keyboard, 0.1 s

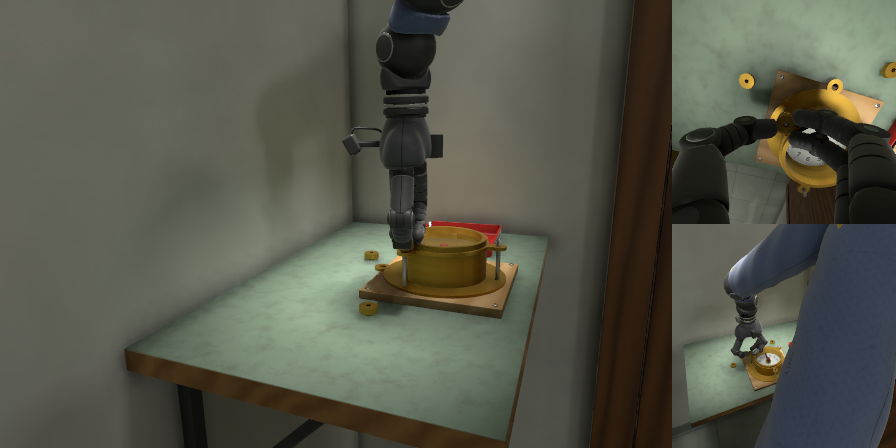R 92 197 686, 0 100 0, 22 0 98, 14, tips 0 -19 158, 15 19 160, -15 17 161. Base. Camera 279, -1 23 97, 100 3 0

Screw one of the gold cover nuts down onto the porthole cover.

> e11 x14
